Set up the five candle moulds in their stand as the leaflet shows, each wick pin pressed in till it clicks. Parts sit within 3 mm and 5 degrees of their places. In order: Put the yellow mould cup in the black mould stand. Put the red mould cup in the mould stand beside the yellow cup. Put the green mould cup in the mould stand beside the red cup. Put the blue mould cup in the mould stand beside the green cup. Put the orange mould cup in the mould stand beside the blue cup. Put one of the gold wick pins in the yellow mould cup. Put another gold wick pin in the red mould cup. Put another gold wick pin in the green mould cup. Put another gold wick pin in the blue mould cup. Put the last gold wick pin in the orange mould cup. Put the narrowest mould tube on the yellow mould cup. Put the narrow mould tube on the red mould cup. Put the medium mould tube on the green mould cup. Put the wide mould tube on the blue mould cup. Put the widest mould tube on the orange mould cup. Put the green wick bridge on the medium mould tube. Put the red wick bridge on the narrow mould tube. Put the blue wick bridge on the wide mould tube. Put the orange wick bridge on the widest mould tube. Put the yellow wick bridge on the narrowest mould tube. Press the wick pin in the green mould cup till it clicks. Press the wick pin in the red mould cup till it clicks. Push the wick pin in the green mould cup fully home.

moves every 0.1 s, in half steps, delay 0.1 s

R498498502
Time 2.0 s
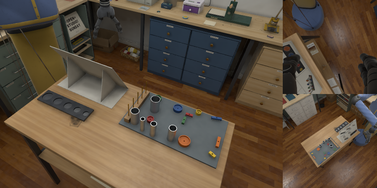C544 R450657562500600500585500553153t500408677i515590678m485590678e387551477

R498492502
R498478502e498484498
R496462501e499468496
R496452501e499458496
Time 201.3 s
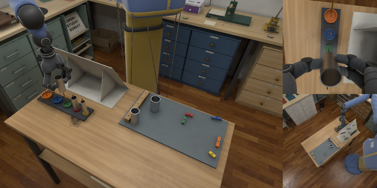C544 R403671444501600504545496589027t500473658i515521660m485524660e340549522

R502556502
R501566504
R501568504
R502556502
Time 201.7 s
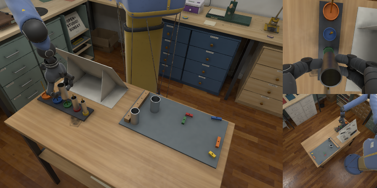C544 R403685444501600505545495589027t500473658i515521660m485524660e342550517

R502540502
R499520504
hold
hold
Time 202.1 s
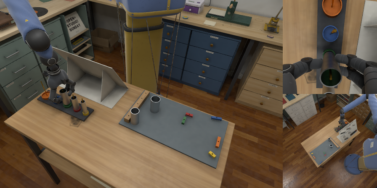C544 R402693444501600505545495589027t500473658i515521660m485524660e343551513

hold
hold
hold
R504500501501500504500e507496481
R504504501503500508500e515494464
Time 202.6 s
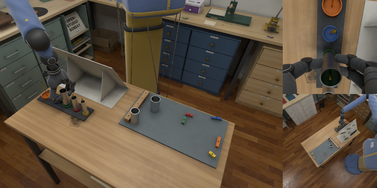C544 R403693444501600505545496589027t500473658i515521660m485524660e343551513

R504506499505500511500
R504506503505500509500
R503504505
R502502502500500502500
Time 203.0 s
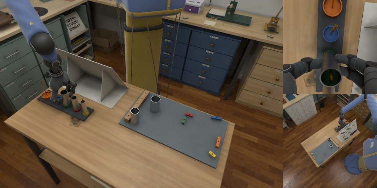C544 R403695444494600508545496589027t500473658i515521660m485524660e347551506

R502502502e502510498
R504500503498500498500
R506498501497500495500
R504498499497500495500
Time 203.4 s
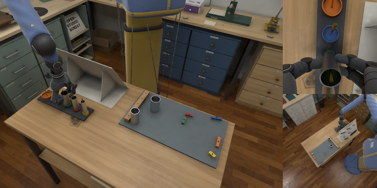C544 R403696444494600507545496589027t500473658i515521660m485524660e347552506

R500500502497500494500
R497502506497500494500
R497504506497500494500
R497504506497500494500
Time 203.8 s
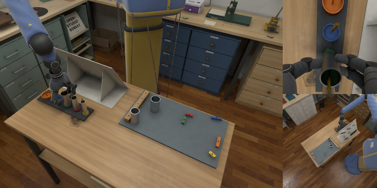C544 R403697444499600505545496589027t500473659i515521660m485524660e345552509

R499502504
hold
hold
hold
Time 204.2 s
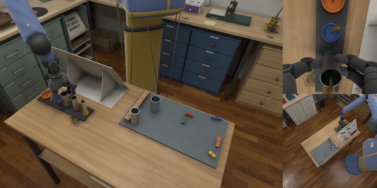C544 R403698444502600504545496589027t500473659i515521660m485524660e344552511

Rt500510497i500491495m500489495
Rt500503499i500497499m500497499
Rt500499500i500501500m500501500
Rt500498500i500502500m500502500
Rt500497500i500504500m500503500
Rt500495501i500506500m500504500
Rt500489504i500516505m500513506
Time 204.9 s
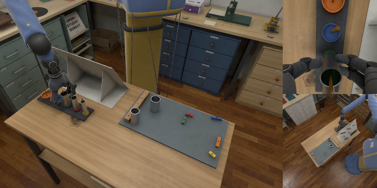C544 R403698444502600504545496589032t500471659i515523661m485527660e344552511

Rt500491505m500511506
hold
hold
Ri500501501
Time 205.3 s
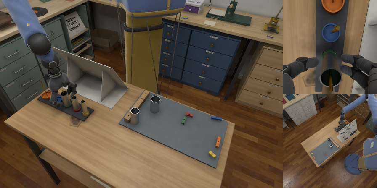C544 R403698444502600504545496589055t500461663i515537665m485538666e344552511

hold
R502492502
R502476502t500499500
R501462504
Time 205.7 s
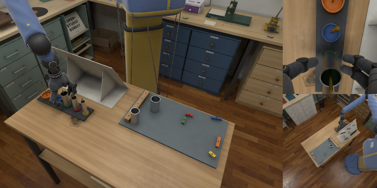C544 R403698444502600504545496589056t500460664i515538666m485538666e344552511

R501454504
R502448502
R504436501
R512424498
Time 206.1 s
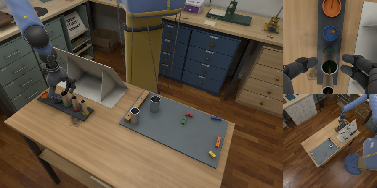C544 R403689444502600504545496589057t500460664i515538666m485538666e342551516

R538424491500504500500
R564436487500506500500
R584458479502506502500
R596478475502508502500
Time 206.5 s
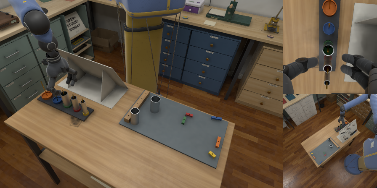C544 R410673442502600503547497588057t500460664i515538666m485538666e342549516

R598494475500510500500e542492413
R596502477500510500500e546492416
R596504477498512500500e550498418
R598506479498512500500e554502419
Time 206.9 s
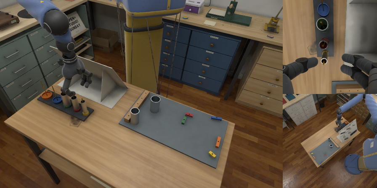C544 R431672436501600503553497585057t500460664i515538666m485538666e352547497

R598506479498512500500e557502421
R598508477498512500500e561502422
R596508475498512500500
R596506475498512500500
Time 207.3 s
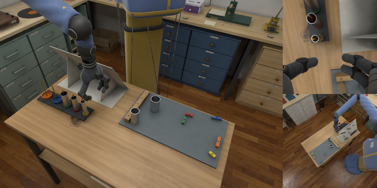C544 R453674431500600502561498579057t500460664i515538666m485538666e365547478

R596506477498510500500
R596508479498510500500
R596508477498510500500e578508436
R594508477498510500500e579506440
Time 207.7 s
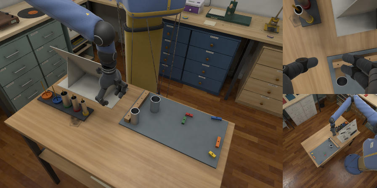C544 R474677425500600501568499573057t500460664i515538666m485538666e382550462

R592506478498508500500
R581508481498506500500
R558512488
R533516495
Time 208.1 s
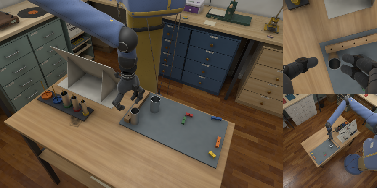C544 R494679419499600500573500569057t500460664i515538666m485538666e399551449

R512510500
hold
hold
hold
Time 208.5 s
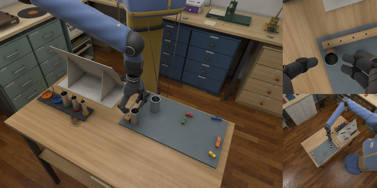C544 R498682418500600500573500569057t500460664i515538666m485538666e403553447

R506514503
R506534501
R504550503e511524495
R502556502
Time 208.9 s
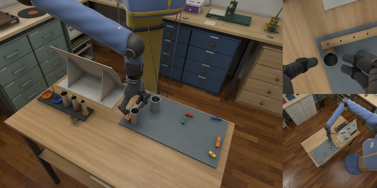C544 R499686418500600500573500569057t500460664i515538666m485538666e405555446

R502552502
R501544504
R499534504
R502520502
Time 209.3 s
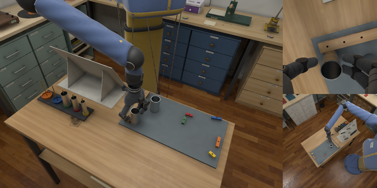C544 R499698418500600500573500569057t500460664i515538666m485538666e407561445

R502510502
hold
hold
hold
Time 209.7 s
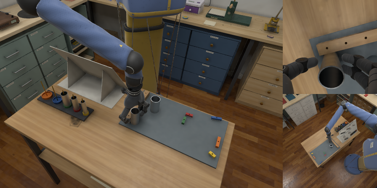C544 R499701418500600500573500569057t500460664i515538666m485538666e408563445

Rt500506495i500495494m500495494
Rt500506494
Ri500496495
Rt500501498i500497498m500497498
Ri500494500m500497500
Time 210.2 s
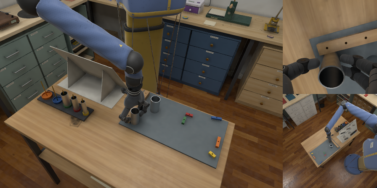C544 R499701418500600500573500569045t500466659i515533660m485533661e407563445

Rt500501501i500495500m500495500
Ri500495500m500495500
Rt500503500i500495499m500499499
Rt500504500i500495500
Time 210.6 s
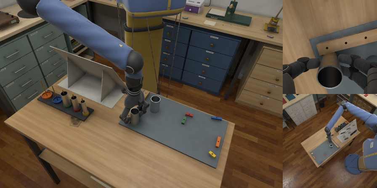C544 R499701418500600500573500569040t500466659i515528660m485529661e408563445

Ri500495500
Rt500506498i500496499m500495499
Rt500511495i500492496m500490497
Rt500516492i500488493m500486495
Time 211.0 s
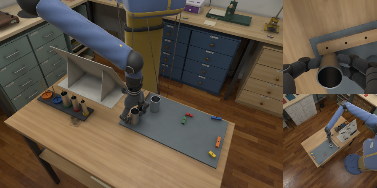C544 R499701418500600500573500569037t500468659i515526661m485529660e408563445

Rt500515493i500488494
R501486504t500514495m500488496
R501468504t500510497i500490496m500490497
R498446502e485472504
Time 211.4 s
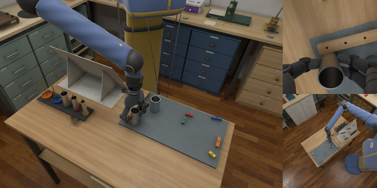C544 R499700418500600500573500569035t500470658i515525660m485528660e407563446

R492428503e479460507
R475418503502498500500t500512495i500489495m500489496e466456515
R459416502502496500500t500513494i500488494m500488495e454456524
R439424500500494500500t500515494i500487494m500486495
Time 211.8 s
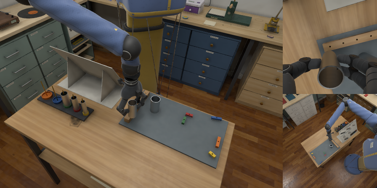C544 R494684418500600500572500569035t500470658i515525660m485528660e402555448

R426436498500494500500
R413452502502492502500
R406464505502492502500i500486493
R404472511500492500500
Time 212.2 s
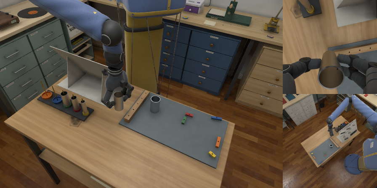C544 R477672418500600500568500573035t500470658i515525660m485528660e387547458

R406476519500492500500
R406480525500492502500
R407482529500490502500
R408484534502490502500e437492574
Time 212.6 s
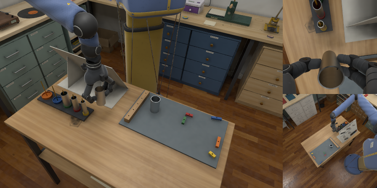C544 R455667422501600500563500578035t500470658i515525660m485528660e369546473

R408484538502492502500e439492576
R410486540500490500500e438502586
R411488542500490500500e441506589
R411488546500492502500
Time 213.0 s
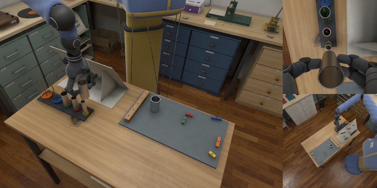C544 R434665430501600500557500582035t500470658i515525660m485528660e355545492

R411490546500492502500
R411490546502492502500
R411490546502492500500
R411490546500492500500
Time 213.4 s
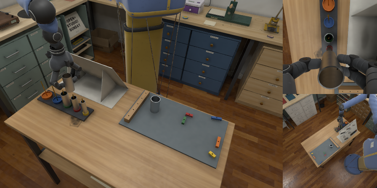C544 R413663439500600500551500586035t500470658i515525660m485528660e344547512

R413490546500494502500
R415492545500494502500
R418500541500494502500e480518582
R435510533
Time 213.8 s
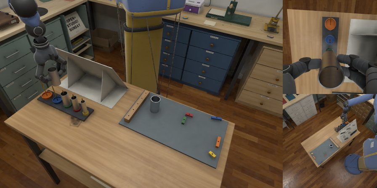C544 R393662449501600500546500589035t500470658i515525660m485528660e336550534

R463524521500498500500
R484524512
R497510506
R502498502500500502500
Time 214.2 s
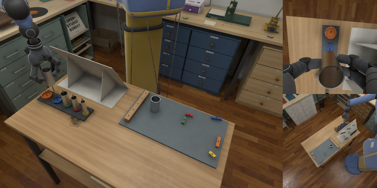C544 R385667453501600500545500589035t500470658i515525660m485528660e334552543

hold
Rt500514495m500486494
hold
R502498502
